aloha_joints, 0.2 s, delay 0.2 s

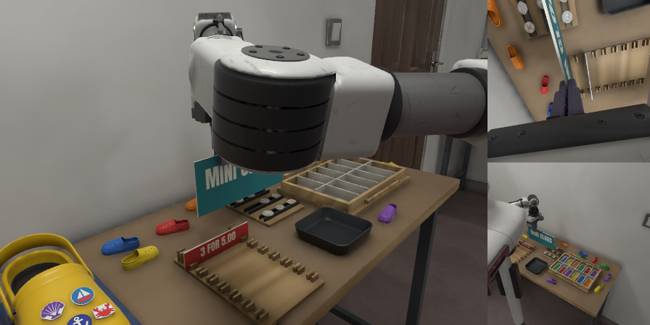R joints -48 92 79 108 -95 -100 52, 712 -44 170, 0 0 -100, -93 38 0, 2. Torso joints 630. Base. Camera 403 515 385, 40 -85 -33, -91 -41 -3
[-0.845, 1.606, 1.382, 1.886, -1.659, -1.741, 0.904, 0.02, 0.630, 0.000, 0.000, 0.000]

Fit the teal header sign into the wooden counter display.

[-0.629, 1.623, 1.395, 1.893, -1.680, -1.713, 0.679, 0.00, 0.631, 0.000, 0.000, 0.000]
